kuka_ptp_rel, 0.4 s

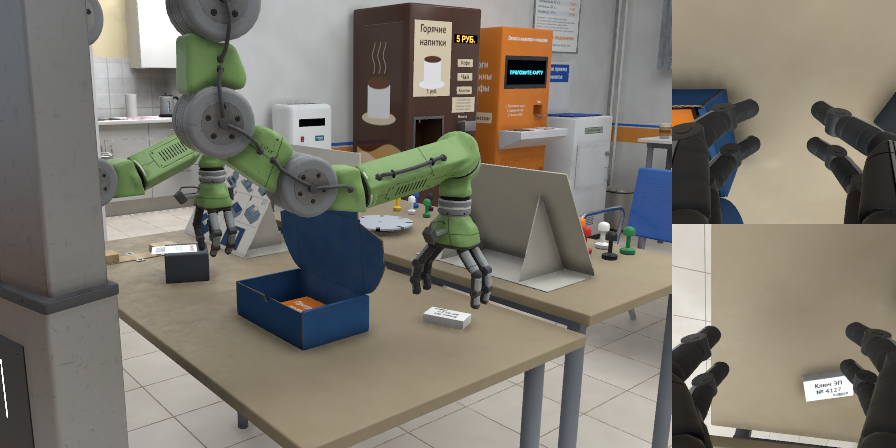R joints 26 -2 44 60 135 128 21, 473 -388 120, -1 1 -100, 4 100 1, 106, tips 18 -62 147, 18 61 147, -18 61 147, -18 -61 147. L joints -4 -26 47 89 126 140 24, 399 173 136, 0 0 -100, 29 96 0, 44, tips 18 30 146, 18 -29 147, -18 -30 147, -18 30 147. Torso joints 812. Base. Camera -586 -931 510, 78 59 -22, 61 -79 0

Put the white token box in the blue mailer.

R: PTP_REL {A1 -8.67, A2 17.07, A3 -11.57, A4 -11.24, A5 5.27, A6 -8.97, A7 8.36}
R: GRIP(107.4)
L: PTP_REL {A1 -0.02, A2 -0.19, A3 0.05, A4 0.19, A5 -0.02, A6 0.01, A7 0.01}
L: GRIP(44.1)
